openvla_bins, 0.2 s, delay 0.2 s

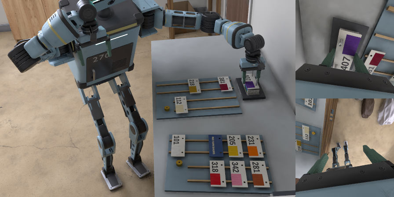R -213 -168 1477, 9 80 59, -87 35 -35, 110. L 512 -90 1781, 9 80 60, -100 8 5, 55. Base. Camera 1088, -9 -80 -59

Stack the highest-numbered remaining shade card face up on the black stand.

128 128 128 128 128 128 255 128 128 128 128 128 128 157 128 128 128
